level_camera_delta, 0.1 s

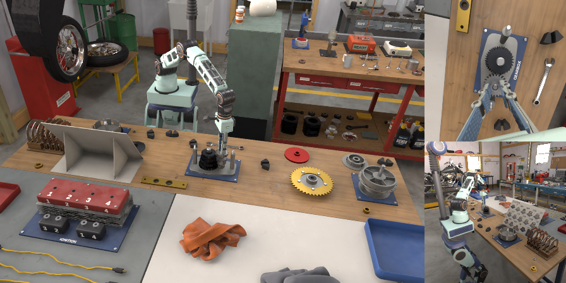R 75 971 1317, -1 100 0, -28 0 96, 24. Base. Camera 1111, 2 58 82, 100 -3 0

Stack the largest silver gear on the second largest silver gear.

R501508501500500500477 B500500500
